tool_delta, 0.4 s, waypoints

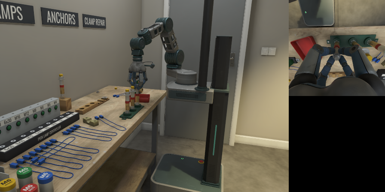R -39 312 1407, 0 100 0, -90 0 -43, 19, tips 0 -20 157, 19 0 157, 0 19 157, -20 0 157. Base. Camera 452, 0 26 97, 100 -1 0

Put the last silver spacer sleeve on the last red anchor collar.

R500499516500500500502t500498500i502500500m500502500r498500500 B500500500
